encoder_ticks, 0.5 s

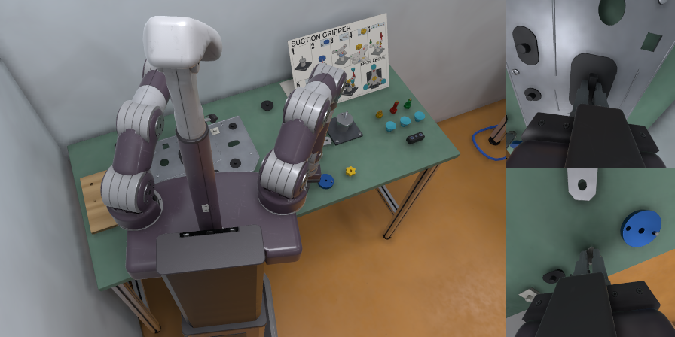R joints 33 46 51 98 -1 -15 -27, 257 -314 24, 0 0 -100, -9 -100 0, 11. L joints -20 57 20 92 0 12 125, 425 56 71, 0 0 -100, 96 27 0, 13. Torso joints 888. Base. Camera -483 -50 1365, 53 -6 -85, -12 -99 0
2418,2568,2629,3165,2041,1878,1743,11,1820,2692,2270,3094,2049,2181,3475,13,888,0,0,2048

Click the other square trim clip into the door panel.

2421,2571,2634,3165,2039,1869,1742,0,1822,2689,2269,3097,2056,2183,3468,0,890,0,0,2048
